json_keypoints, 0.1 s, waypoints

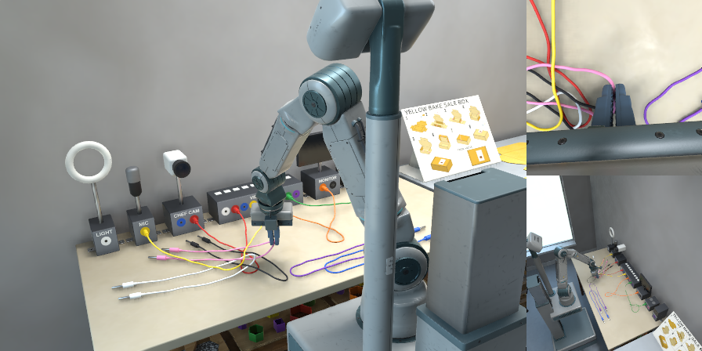R 435 115 68, 23 -13 -97, -51 -86 -1, 3. Base. Camera -633 593 703, 86 -37 -35, -41 -91 -6
{"arm": {"points": [407.8, 129.9, 183.7, 440.9, 124.7, 67.9, 429.1, 104.7, 67.7]}, "base": [0.0, 0.0, 0.000]}

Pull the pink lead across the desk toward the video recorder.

{"arm": {"points": [406.1, 127.6, 243.5, 439.4, 123.8, 127.9, 430.7, 105.6, 127.7]}}
